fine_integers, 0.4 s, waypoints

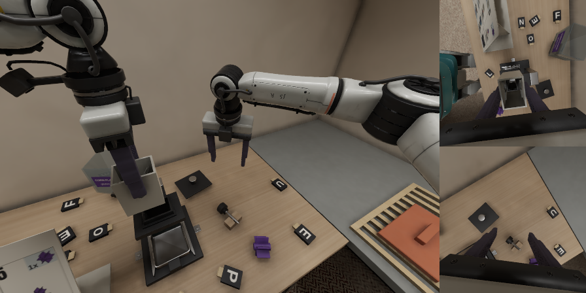R 564 -122 198, 16 -7 -99, -41 -91 0, 87. L 418 103 306, -1 1 -100, 97 26 0, 58. Base. Camera 156 -16 561, 79 -15 -59, -19 -98 0
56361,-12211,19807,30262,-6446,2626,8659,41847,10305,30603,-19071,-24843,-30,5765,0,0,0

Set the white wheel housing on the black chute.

56358,-12212,19832,30272,-6447,2628,8659,41479,8512,28629,-19009,-24988,-91,4760,-7,-2,-2
